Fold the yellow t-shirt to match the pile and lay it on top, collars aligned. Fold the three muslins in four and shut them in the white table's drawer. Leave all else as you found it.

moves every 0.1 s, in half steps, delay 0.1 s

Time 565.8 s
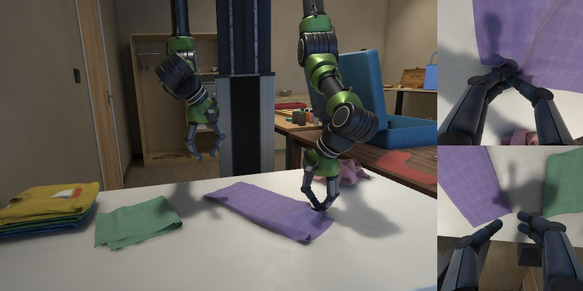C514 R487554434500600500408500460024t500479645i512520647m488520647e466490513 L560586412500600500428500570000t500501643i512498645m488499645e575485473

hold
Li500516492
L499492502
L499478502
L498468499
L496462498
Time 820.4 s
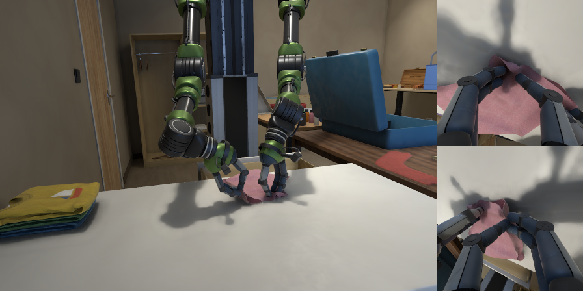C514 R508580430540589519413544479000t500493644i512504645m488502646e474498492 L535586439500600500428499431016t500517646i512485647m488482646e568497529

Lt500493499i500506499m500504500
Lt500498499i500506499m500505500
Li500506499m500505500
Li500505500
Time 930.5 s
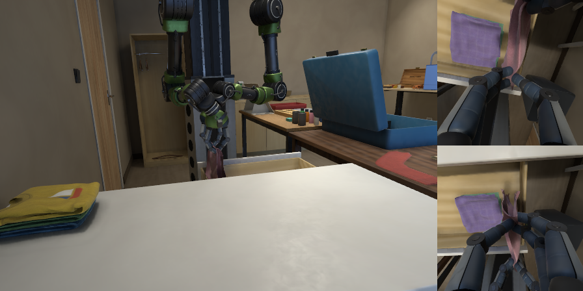C514 R495572508500600501403500476000t500499643i512516643m488508648e445516583 L488572536503598482406497467000t500510645i512496647m488495646e567523609

R504544502506504505500 L503542504508502506500
R512542504504506509500 L511542505507500508500
R525540508500506513500 L523542507503500511500
R536536509497504514500 L537538510501500512500
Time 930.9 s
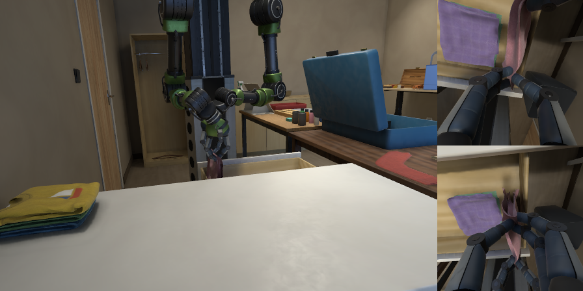C514 R495580508497600505402498479000t500499643i512516643m488508648e445517580 L488579537500599488405496468000t500510645i512496647m488495646e567523609

R546530512495502513500 L546530512498500513500
R550524512497498510500 L551524515498500513500
R555518515498498508500 L553518516496500512500
R558514514498496508500 L557516516496500512500
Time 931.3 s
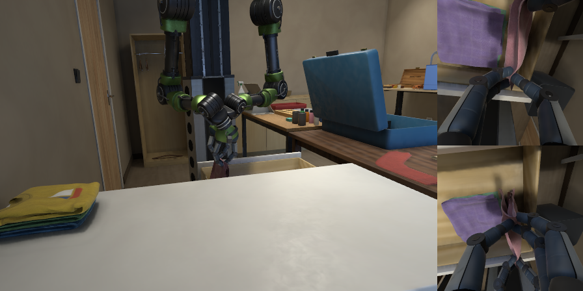C514 R502585510489599504403489480000t500499643i512516643m488508648e440518573 L496585538492599488406489468000t500510645i512497647m488495646e571521617

R560510515500496509500 L559512517496500512500
R560506515501496507500 L561510518496500512500
R562504516501498507500 L561506518497500510500
R562504516498498508500 L563504517497500510500
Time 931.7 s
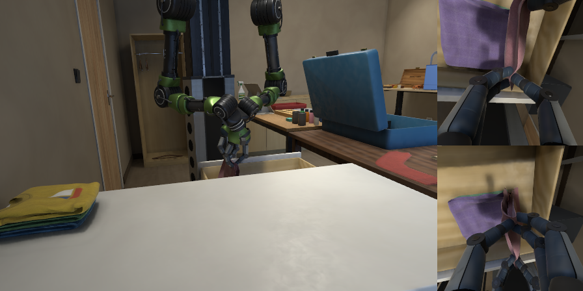C514 R512588512483598503404484478000t500499643i512516643m488508648e441521564 L506588541485598486407481468000t500510645i512497647m488495646e573518627

R562502516498498508500 L562502516498500508500
R560500515498498508500 L559502517498502508500
R555500515498498508500 L553502516496502507500
R550502512498498508500 L549502514496500507500
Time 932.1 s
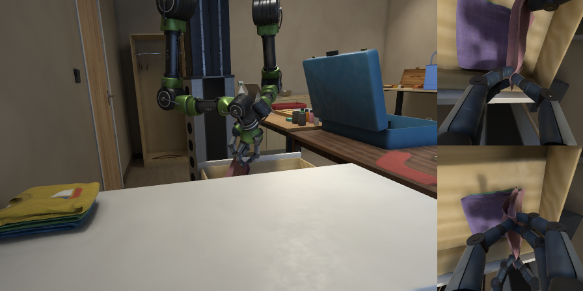C514 R523588515477597502405478477000t500499643i512516643m488508648e446523555 L517588544479596484408475469000t500510645i512497647m488495646e568515638

R544508511498498508500 L543508513498500508500
R538516508498500508500 L539516511498500508500
R532526507499500506500 L533526510498500508500
R528534507497500505500 L528534507499500506500
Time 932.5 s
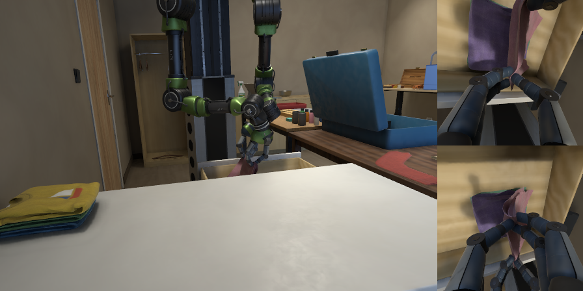C514 R532590517472596500407473476000t500499643i512516643m488508648e453524550 L525590546474595482410469469000t500510645i512497647m488495646e558514642

R523540507497500505500 L523540507499500506500
R521538506498500504500 L520540506499500506500
R514526503 L512528506
R506512501500500500500
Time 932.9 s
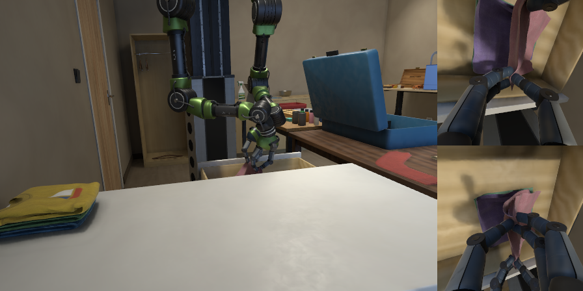C514 R536596519468595499408469477000t500499643i512516643m488508648e459524547 L530596547470593481411465470000t500510645i512497647m488495646e550515640

hold
hold
hold
hold
R508512502498500504500 L506512501
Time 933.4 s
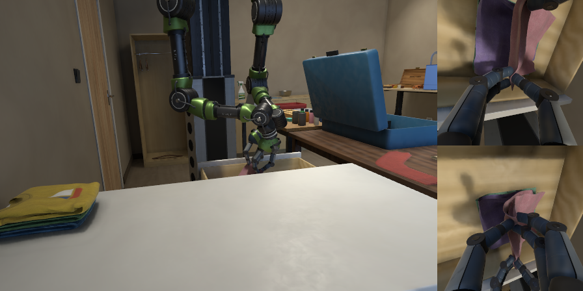C514 R537598519468595499408469477000t500499643i512516643m488508648e460524547 L531598547469593481412464470000t500510645i512497647m488495646e549515639

R516522504497502505500 L514524503499500502500
R521530506496504507500 L520530506498500504500
R521532506496506507500 L521532506497500505500
R520534506496504507500 L521532506500500504500
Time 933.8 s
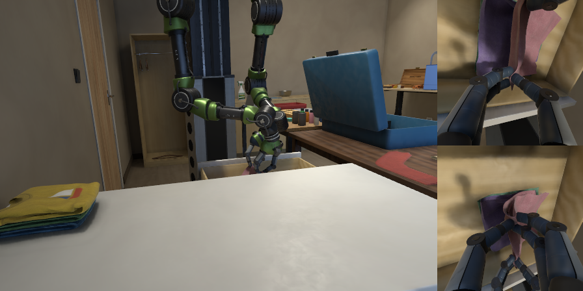C514 R539601519465594498409466478000t500499643i512516643m488508648e464524546 L533601548468593481412463470000t500510645i512497647m488495646e547516637

R520530506495504504500 L520530506500500504500
R513520505496502503500 L512520504
L505510503
Li500520489
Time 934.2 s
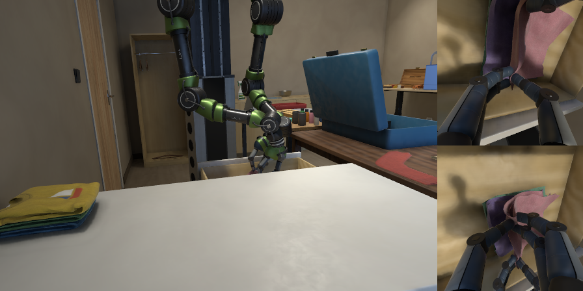C514 R543607520462592497410462481000t500499643i512516643m488508648e469524544 L536607548465592480413460470000t500510645i512497647m488495646e543517633

hold
hold
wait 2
R500502500 L499502502
R503506499502498501500 L502506501
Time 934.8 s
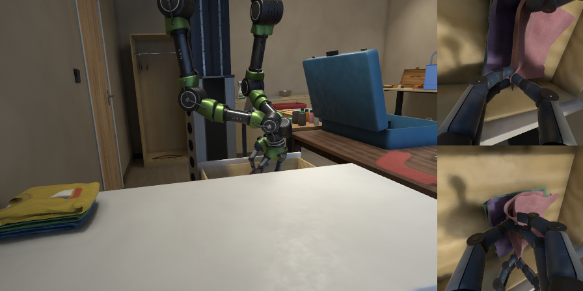C514 R543607520462592497410462481000t500499643i512516643m488508648e470523544 L536607548465592480413461470000t500510645i512497647m488495646e543517632

R506510501 L505508503499502502500
R506510501502498501500 L507510504
R505512503502496501500 L507512504
R506510501 L505512503499500502500
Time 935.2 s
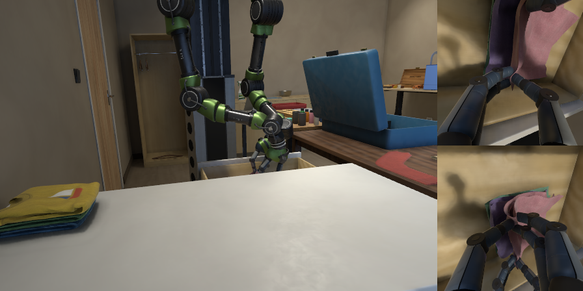C514 R544609520461592498410461480000t500499643i512516643m488508648e472523543 L538609549464591480413460471000t500510645i512497647m488495646e542518631

R508510502502496501500 L505510503
R505510503 L505510503499500502500
R505512503502496501500 L505510503499502502500
R505512503 L505512503499502502500
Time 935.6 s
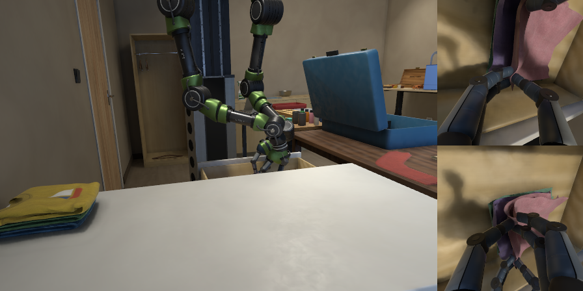C514 R545611521460592498411461477000t500499643i512516643m488508648e474523543 L539611549463591480414459471000t500510645i512497647m488495646e542518629

R506510501503496499500 L505510503499502502500
R504506500 L504506502
L501504503
hold
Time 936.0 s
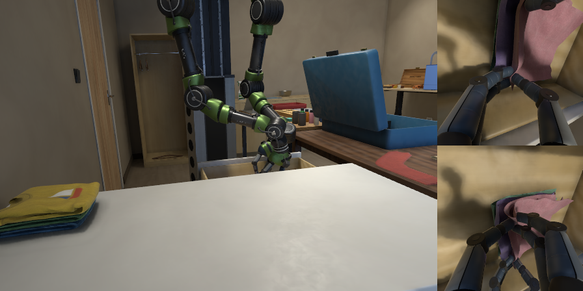C514 R546613521460592498411461475000t500499643i512516643m488508648e476522542 L540612549462590480414457472000t500510645i512497647m488495646e541519626

hold
L499498502
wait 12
R502500501t500518489m500477489 L501500503t500478488i500519489m500516491
R504500502t500507495i500497500m500486493 L504500502t500487493i500509494m500507495
R505498503t500490500i500501502m500502497 L505500503t500502499i500493499m500493500
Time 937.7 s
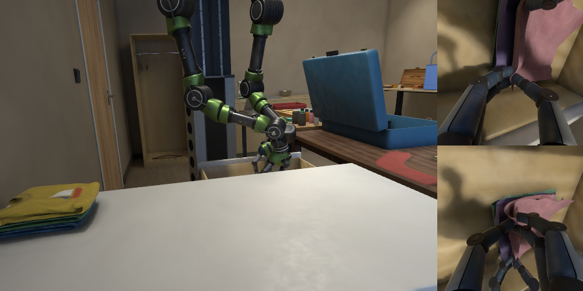C514 R546613521461592498411461475000t500499643i512516643m488508648e476522542 L540613549462590480414458472000t500510645i512497647m488495646e541519626

R505498503t500483502i500504503m500511498 L505498503t500511501i500484500m500486501
R505498503t500480503i500504503m500513499 L505498503t500513502i500484500m500485502
R505500503t500487503 L506498501m500490501
R505498503t500495501m500505501 L506498501t500504500i500495500m500496500
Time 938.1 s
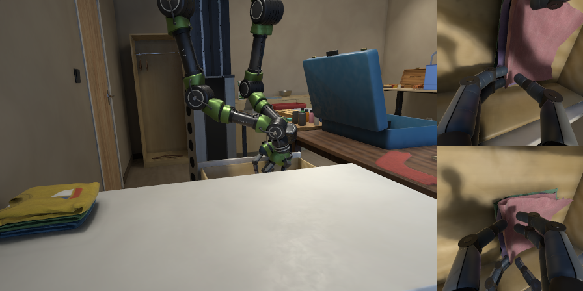C514 R547613521461592498411461475016t500484645i512519646m488516646e477522542 L541613550462590480414458472017t500518645i512485647m488484646e540519625

R505498503m500501500 L506498501i500499500
R504498502
hold
L499500502
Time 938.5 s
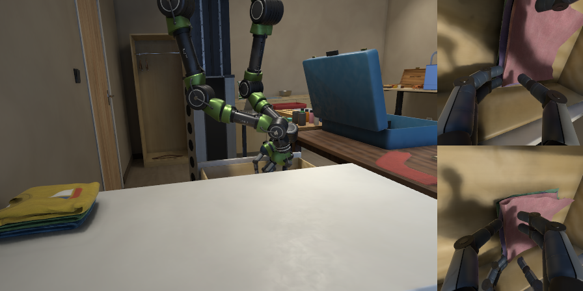C514 R549613521461592498411461475024t500479646i512520647m488520646e478522541 L542612550462590480414458472025t500522645i512480647m488480646e540519625

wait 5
R496500503
hold
hold
R500498500
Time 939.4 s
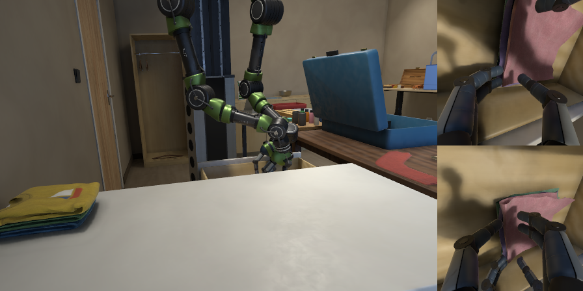C514 R548613522461592498411461475024t500479646i512520647m488520646e478522542 L542613550462590480414458472025t500522645i512480647m488480646e540519624

hold
R502498501 L500498500
R514490503499502497500 L511490505501498498500
R527480505498504495500 L522482509503496495500
R530466507497504492500 L527468509503496490500
R521454506500502491500 L521456506505498487500
